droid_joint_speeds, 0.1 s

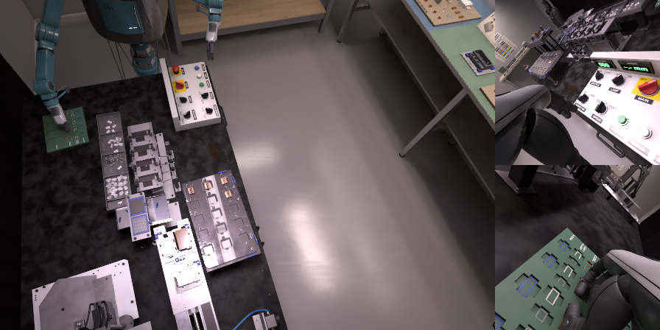R joints 51 20 -38 49 48 -45 -15, 639 -228 176, 0 0 -100, 92 40 0, 5, tips 17 32 107, 18 59 109, 7 45 63. L joints -29 35 69 139 73 -93 -4, 259 468 412, 0 0 -100, -100 0 0, 96, tips 15 12 123, 21 -106 124, 4 -106 125. Torso joints 308. Base. Camera 1505 648 1634, -45 3 -89, -6 100 6

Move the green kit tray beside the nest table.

[0.00, 0.04, 0.00, 0.11, -0.02, -0.08, 0.07, 1.00, 0.000, 0.000, 0.000, 0.000, 0.000, 0.000, 0.000, 0.000, 0.000, 0.00, 0.00, 0.00, 0.00, 0.00, 0.00, -0.01, 0.00, 0.000, 0.000, 0.000, 0.000, 0.000, 0.000, 0.000, 0.000, 0.000, 0.000, 0.000, 0.000, 0.00]
